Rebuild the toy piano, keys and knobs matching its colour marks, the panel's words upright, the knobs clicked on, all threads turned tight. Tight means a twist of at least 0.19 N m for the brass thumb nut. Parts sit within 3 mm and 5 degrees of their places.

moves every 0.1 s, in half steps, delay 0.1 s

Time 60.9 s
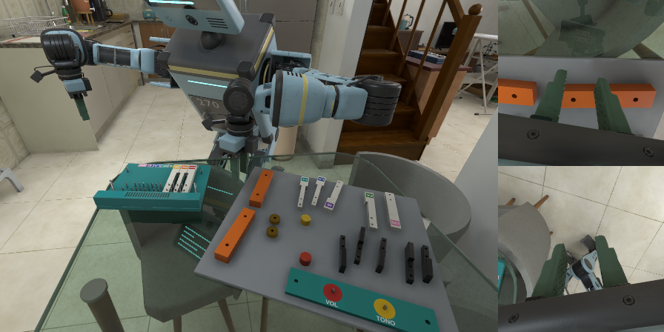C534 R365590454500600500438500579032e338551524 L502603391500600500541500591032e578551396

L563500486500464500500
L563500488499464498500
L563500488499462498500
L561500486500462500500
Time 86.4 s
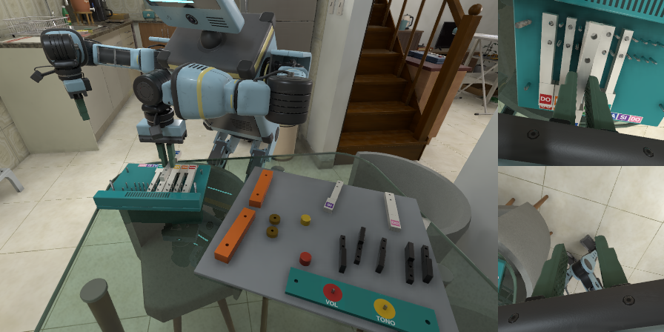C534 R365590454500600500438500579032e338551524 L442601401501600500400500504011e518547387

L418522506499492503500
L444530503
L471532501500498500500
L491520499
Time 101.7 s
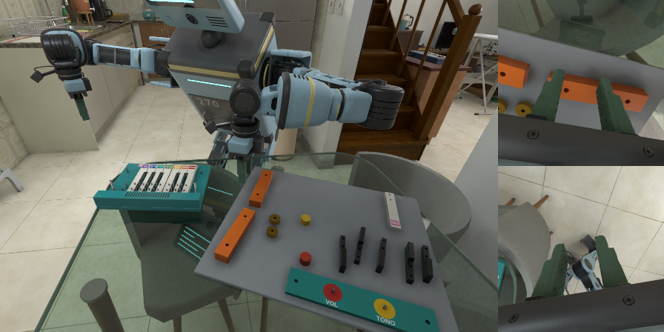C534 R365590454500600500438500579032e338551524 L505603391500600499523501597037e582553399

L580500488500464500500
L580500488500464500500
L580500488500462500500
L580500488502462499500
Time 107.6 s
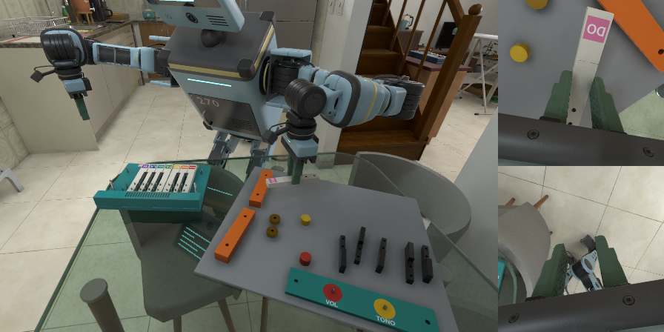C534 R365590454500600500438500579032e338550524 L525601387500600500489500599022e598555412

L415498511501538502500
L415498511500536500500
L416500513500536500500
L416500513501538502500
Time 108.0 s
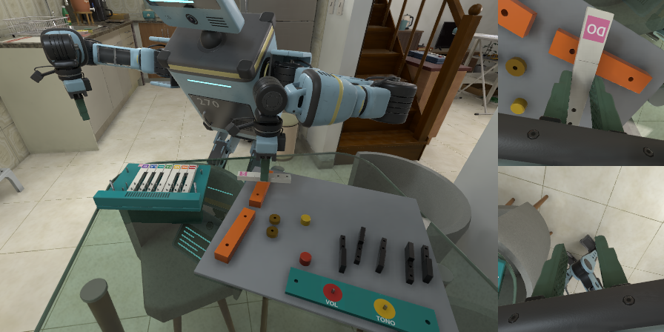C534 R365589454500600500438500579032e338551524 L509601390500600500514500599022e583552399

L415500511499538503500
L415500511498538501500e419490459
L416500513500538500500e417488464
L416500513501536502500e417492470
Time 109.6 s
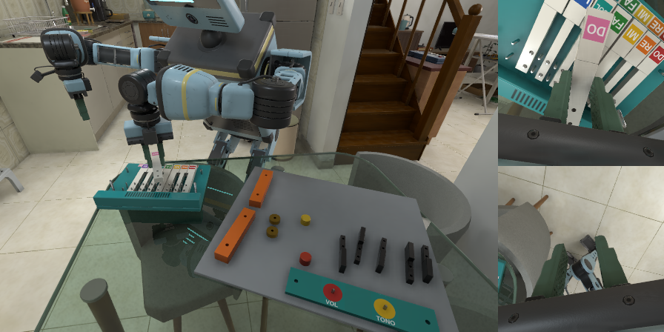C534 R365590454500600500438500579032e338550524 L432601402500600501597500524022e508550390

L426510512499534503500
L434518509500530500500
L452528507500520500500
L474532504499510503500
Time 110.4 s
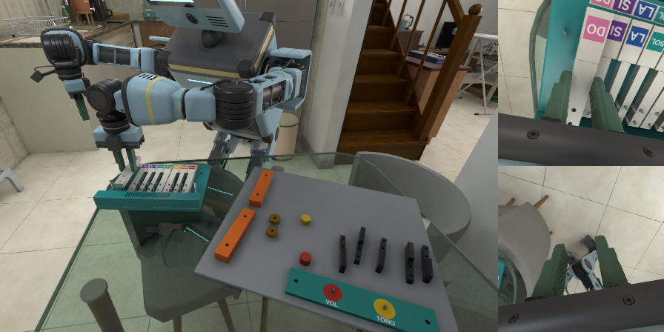C534 R365590454500600500438500579032e338551524 L416608404499600500600501500022e494554397

hold
L502506499497500499500
L502510499497500497500
L501512502
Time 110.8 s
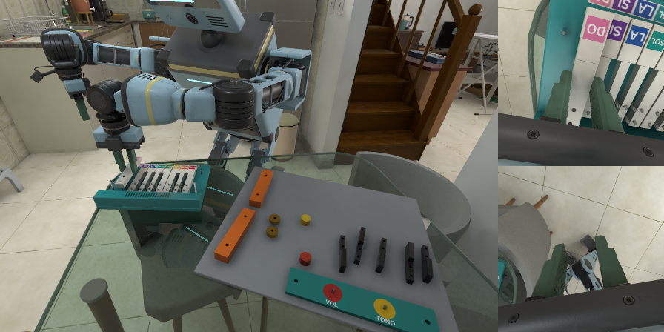C534 R365590454500600500438500579032e338551524 L416609404500600499600500500022e493555397

L500512500
L500512500
L500512500
L500512500
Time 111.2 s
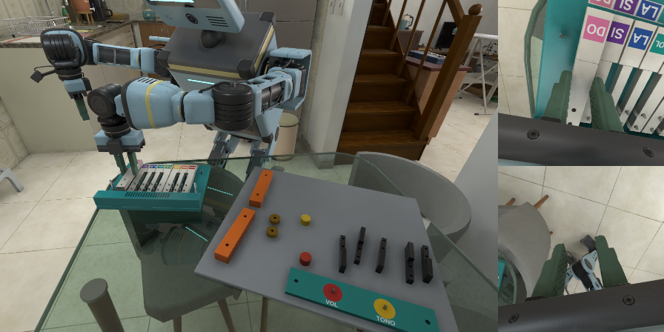C534 R365590454500600500438500579032e338551524 L416611405501600499600499500022e493556397

L500512500
hold
L500502500
hold
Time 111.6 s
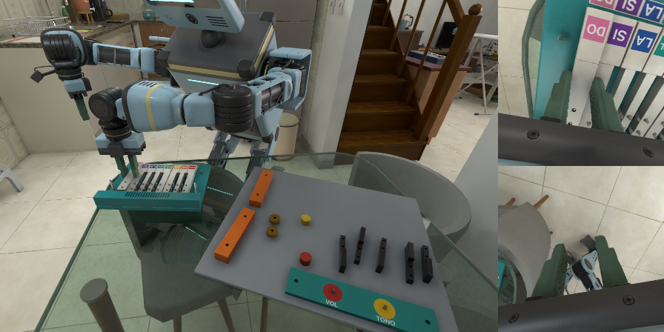C534 R365590454500600500438500579032e338551524 L416613405501600499600499500022e493557397

hold
L500500500500500500510
L500500500500500500504
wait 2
L500490500
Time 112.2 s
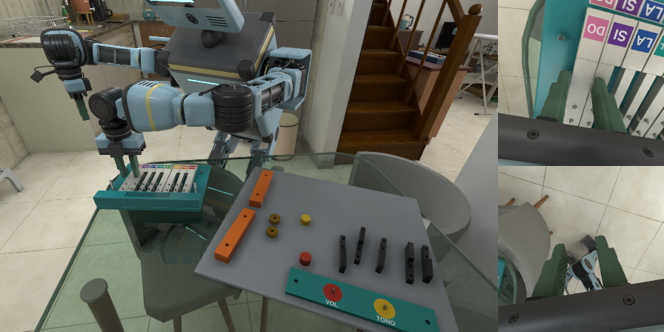C534 R365590454500600500438500579032e338551524 L416613405501600499600499500026e493557397

L500472500
L511460496500494500500
L534456487498482501500
L555466480500472500500
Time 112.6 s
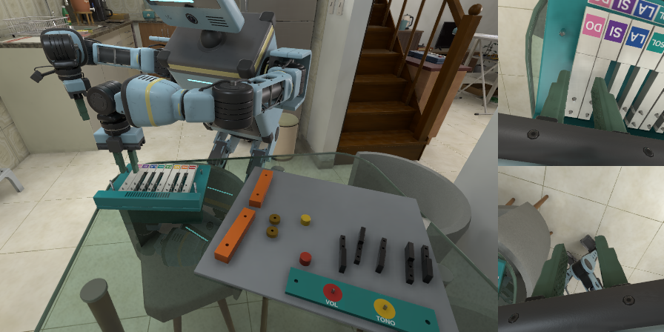C534 R365590454500600500438500579032e338551524 L418607404500600498600500504026e496553395

L568482476500466500500
L572494474500464500500e568492471
L572498474500464500500e570494475
L574500474500462500500e571498479
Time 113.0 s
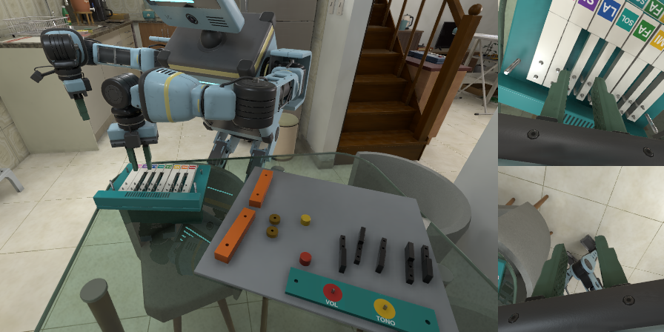C534 R365590454500600500438500579032e338551524 L435603398501600498595500532026e511551389

L574500474500462500500e572498483
L574502474502464499500e573498487
L572500474500464500500
L572500474500462500500
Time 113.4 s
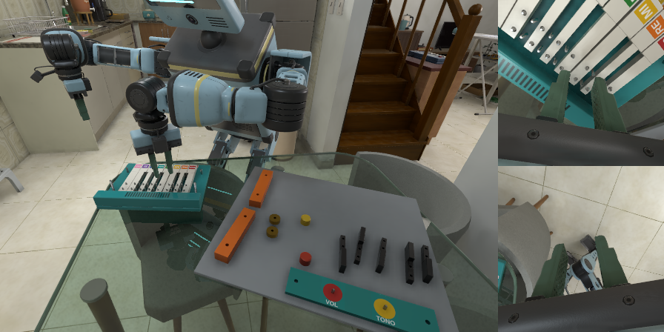C534 R365589454500600500438500579032e338551524 L451603392500600498582501558026e528550386

L574500474500462500500
L574500474500464500500
L574500474500464500500
L572500474500464500500
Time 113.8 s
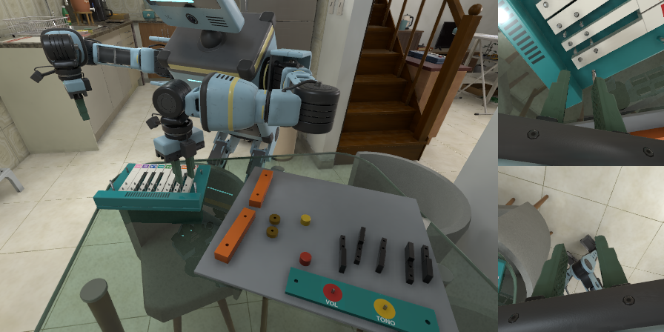C534 R365590454500600500438500579032e338551524 L465603387500600499565501576026e544551385

L572500474500464500500
L572500474502462499500e568500514
L574500474502462499500e567494518
L574500474500464500500
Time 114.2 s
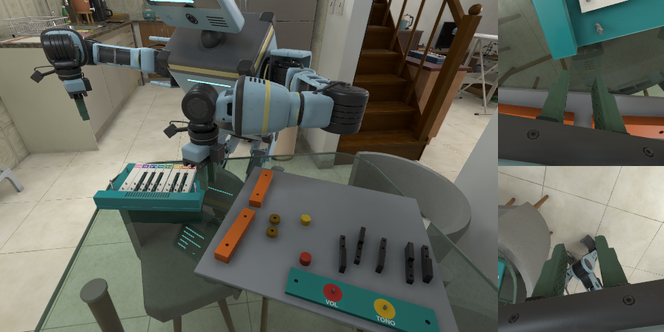C534 R365590454500600500438500579032e338551524 L481603381500600499540500592026e560551388

L572500474500464500500
L572502474500464500500
L574500474500462500500
L574498474500462500500
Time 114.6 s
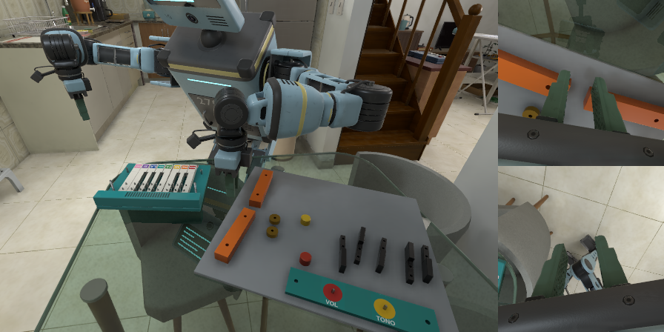C534 R365590454500600500438500579032e338550525 L497603375500600499513501599026e574553394

L572498474499464498500
L572500474499464498500
L574502474500462500500
L574500474500462500500
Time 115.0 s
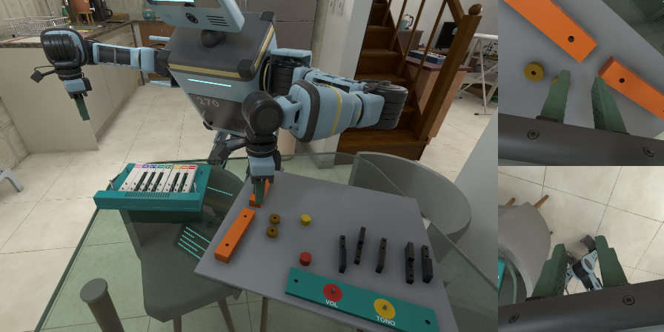C534 R365590454500600500438500579032e338550525 L515603368500600499481501598026e585554401

L574500474500464500500
L572500474500464500500
L572500474500464500500
L574500474500464500500
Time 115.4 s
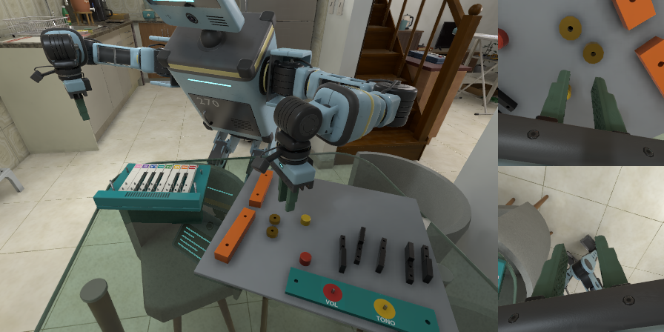C534 R365590454500600500438500579032e338550525 L529603363500600500458500591026e593555408

L574500474499462498500
L572500474499462498500
L572500474500464500500
L572500474500464500500
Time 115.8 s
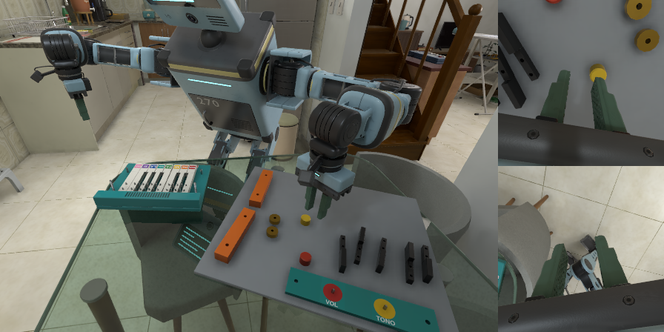C534 R365590454500600500438500579032e338550525 L547603356500600500431500573026e599556413

L570502475500464500500
L568506476500466500500
L564510477500468500500
L551516481499474498500
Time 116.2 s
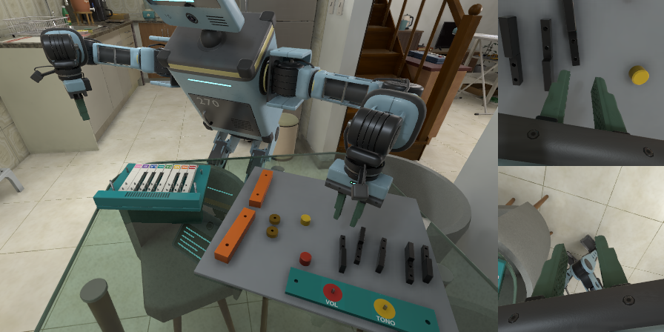C534 R365590454500600500438500579032e338550525 L562604351499600500415499552026e602557417

L534524487499482498500
L517522494500490500500
L508510498
L502502499
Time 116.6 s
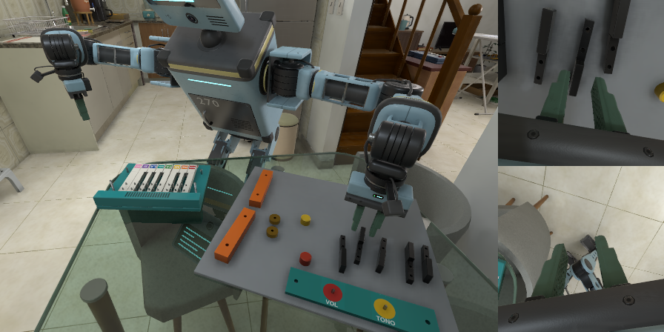C534 R365590454500600500438500579032e338550524 L567608349500600500410500544026e602557417

hold
hold
L500514500
L502528499
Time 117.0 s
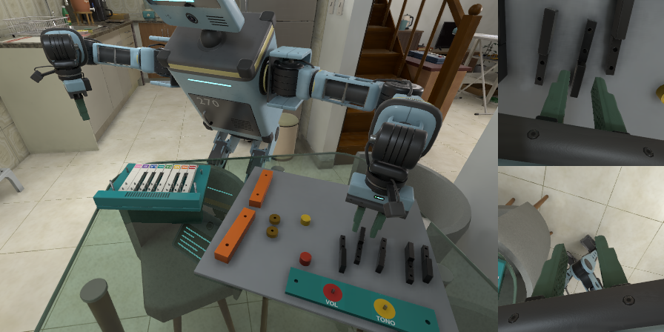C534 R365590454500600500438500579032e338550524 L567610349500600500410500544026e602557417

L504532499
L502526499
L500514500
hold
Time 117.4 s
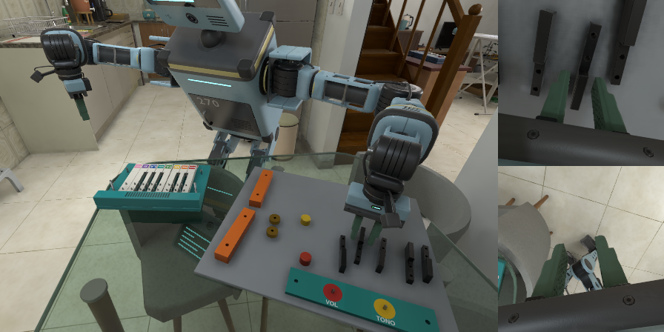C534 R365590454500600500438500579032e338550524 L567615349500600500410500544026e602558417

hold
L500500500500500500482
hold
hold
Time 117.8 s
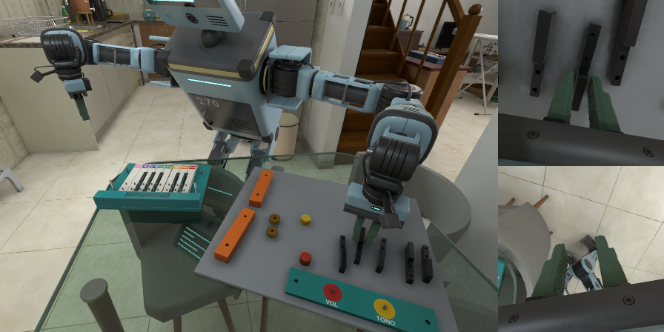C534 R365590454500600500438500579032e338550524 L567615349500600500410500544010e602558418

hold
hold
L500500500500500500497
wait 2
L499482498
L496460501
L482440508500498500500
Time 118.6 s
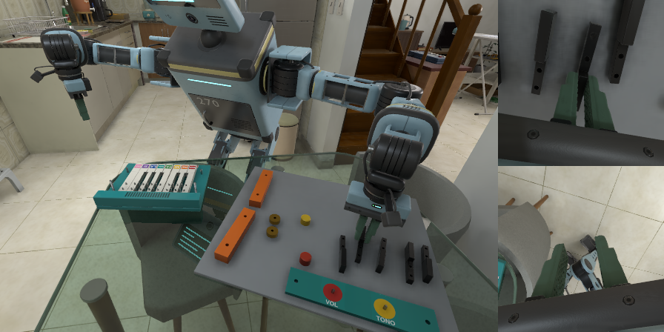C534 R365590454500600500438500579032e338550524 L567609349500600500410500544010e602558417

L461434517500496500500
L434448530500494500500
L414472539502490499500
L403488544502488499500
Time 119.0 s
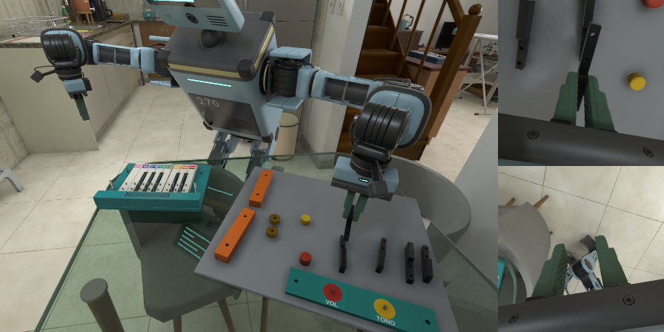C534 R365590454500600500438500579032e338550524 L554600355500600500408500540010e601556415

L401496545500488500500e479496475
L402500547500488500500e474494471
L401500545500488500500e470494468
L401500545500488500500e460496461
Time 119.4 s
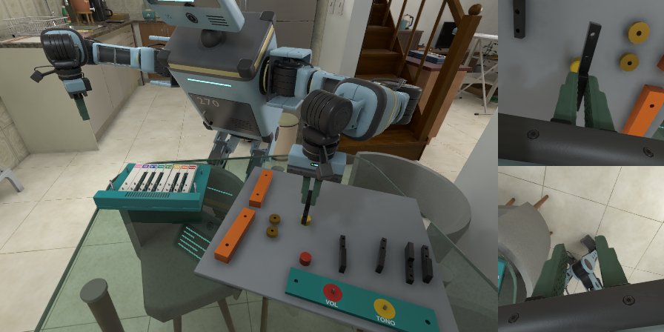C534 R365590454500600500438500579032e338550524 L530599366500600500405500530010e595555409

L401500545501488502500e455494460
L401500545501488502500
L401500545500488500500
L401500545502490499500
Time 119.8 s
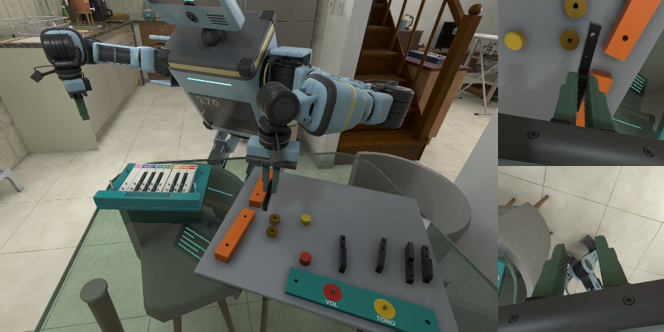C534 R365590454500600500438500579032e338550525 L510599375500600500403500522010e583555399

L401500545500490500500
L403500544500488500500e421492458
L403500544501488502500e414488463
L401500545501488502500e414492467
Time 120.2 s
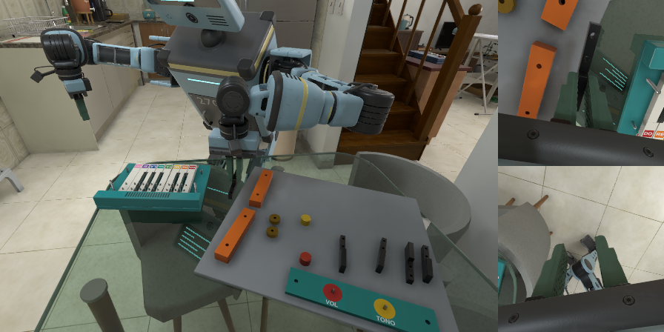C534 R365590454500600500438500579032e338550524 L489599386500600500401500514010e566553390

L401500545501488502500e405494472
L403502544500488500500e402496477
L409506542500490500500e406498484
L416512538500490500500e413502491
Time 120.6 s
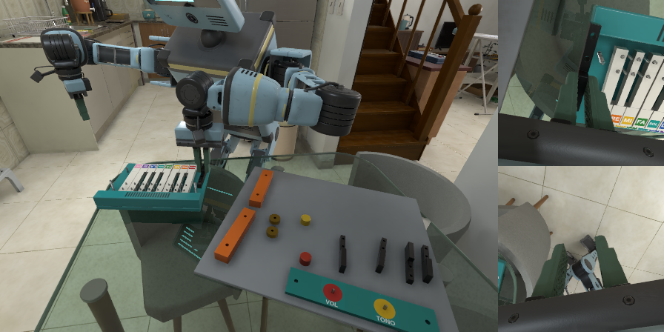C534 R365590454500600500438500579032e338550524 L468600396500600500400500505010e544552385

L425520533501490502500e421506496
L449530523
L475532513498498501500
L491520505
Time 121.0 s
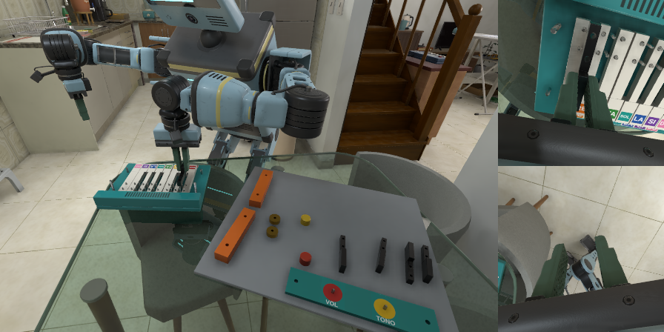C534 R365590454500600500438500579032e338550524 L456606402500600500400500501010e532555385

L498506501
hold
hold
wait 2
L499502498503500503500
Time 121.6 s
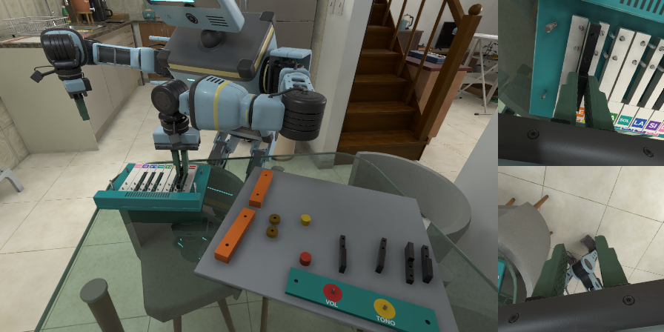C534 R365590454500600500438500579032e338550524 L456606401499600500400499501010e532555385

L501506497506500504500
L501508497505500503500
L500510500
L498514501
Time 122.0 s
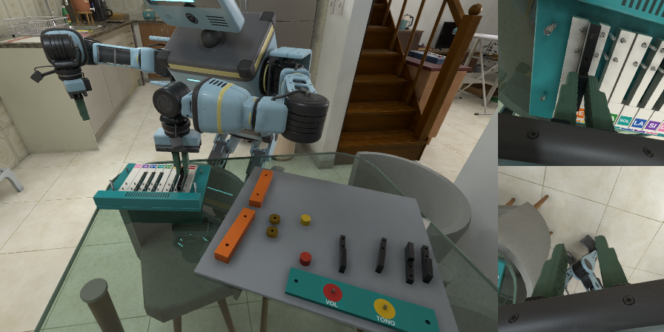C534 R365590454500600500438500579032e338550524 L456608401497600503400497500010e533557385

L500516500
L500512500
hold
hold
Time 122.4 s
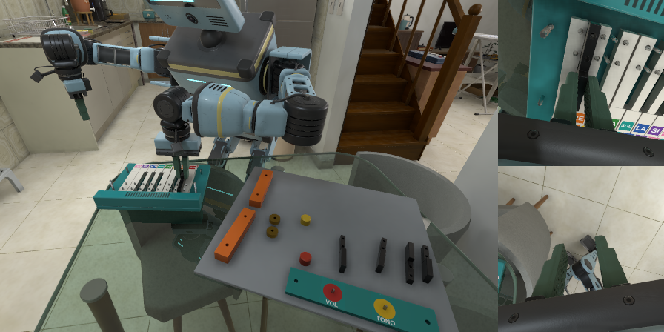C534 R365590454500600500438500579032e338550524 L456610401497600503400497500010e533558385

hold
L500504500498500501500
L500510500496500499500
L500512500496500499500
L500510500
